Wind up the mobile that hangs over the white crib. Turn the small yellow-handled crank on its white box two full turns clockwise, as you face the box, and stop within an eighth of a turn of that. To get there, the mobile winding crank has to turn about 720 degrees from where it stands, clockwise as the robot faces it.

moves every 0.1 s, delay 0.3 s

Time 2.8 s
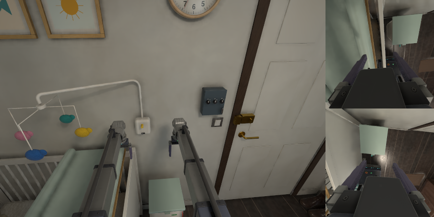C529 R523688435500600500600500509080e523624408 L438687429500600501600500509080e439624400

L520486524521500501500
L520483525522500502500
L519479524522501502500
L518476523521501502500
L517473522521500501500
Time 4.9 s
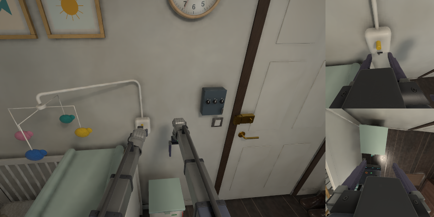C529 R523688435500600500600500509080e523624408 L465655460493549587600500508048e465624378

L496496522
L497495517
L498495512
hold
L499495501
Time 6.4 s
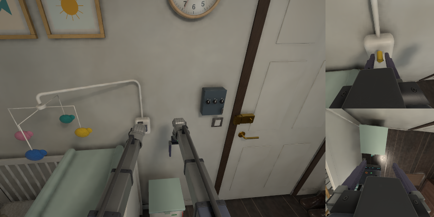C529 R523688435500600500600500509080e523624408 L464655472493548587600500508026e464624389

hold
L499496498500500500496
hold
hold
L499496498
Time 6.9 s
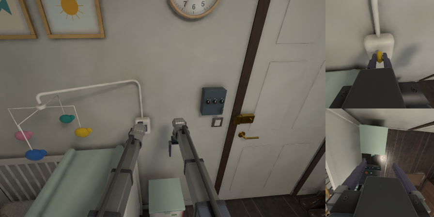C529 R523688435500600500600500509080e523624408 L464655472493548587600500508018e464624389

L502496499500500500496
L506498499499500500500
L512501499497500499500
L515506500495500499500
L515513499491501499500
L512518499488501498500
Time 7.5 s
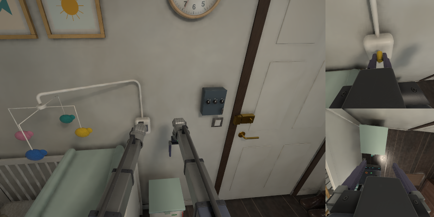C529 R523688436500600500600500509080e523624408 L466656472492549587600500509018e466624390

L507522499485500498500
L501524499483500498500
L494524499483500498500
L488521499483501498500
L483516499486500498500
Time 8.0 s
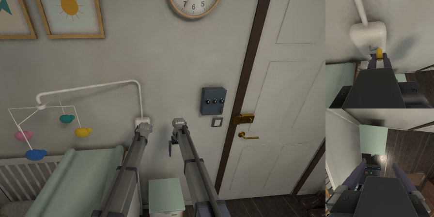C529 R523688436500600500600500509080e523624408 L471666472493566575600501509018e470624397

L480510499489499499500
L478503499
L477496500500500500500
L477487500506500500500
L479480500510500500500
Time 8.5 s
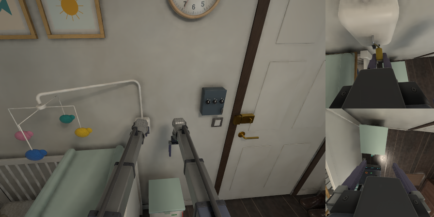C529 R523688436500600500600500509080e523624408 L465675470495580560600500508017e464624406

L483474499514500501500
L489470499516500501500
L495468499517500501500
L501467499517500501500
L507469499515500501500
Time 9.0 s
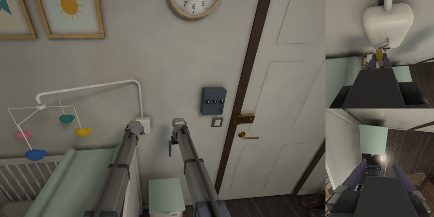C529 R523688435500600500600500509080e523624408 L457668471494569572600500508018e458624397

L511472498513500501500
L515477498510501500500
L517483498506501500500
L518492498502500500500
L520499498498500499500
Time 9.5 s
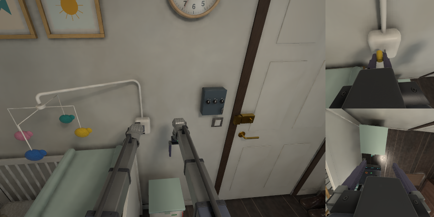C529 R523688435500600500600500509080e523624407 L461657471493551586600500508017e462624390

L520508498493501499500
L516515499490501499500
L511520499487501498500
L505523499484500498500
L498524498483501498500
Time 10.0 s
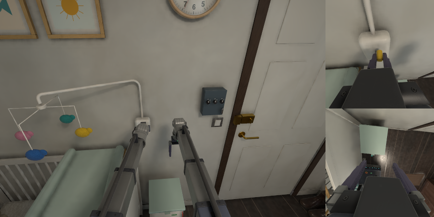C529 R523688435500600500600500509080e523624408 L470660472493555583600500508018e469624393

L491522498483500498500
L485518498485500498500
L481513499488500498500
L478506499492500499500
L475500500
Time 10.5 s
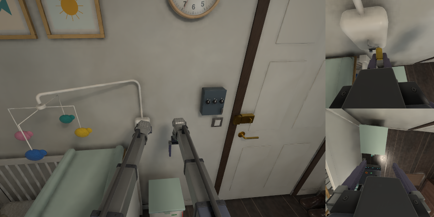C529 R523688436500600500600500509080e523624408 L469672471494576565600500508018e468624402

L475491500503500500500
L477484500508500500500
L481477499512500500500
L486473499515500501500
L492469499517500501500
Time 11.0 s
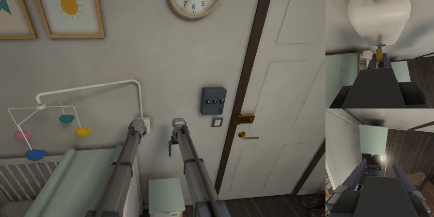C529 R523688435500600500600500509080e523624408 L460673470495577563600500508018e460624403

L497467499517500501500
L503468499516500501500
L508470498514500501500
L512475498511500501500
L514480498508500500500
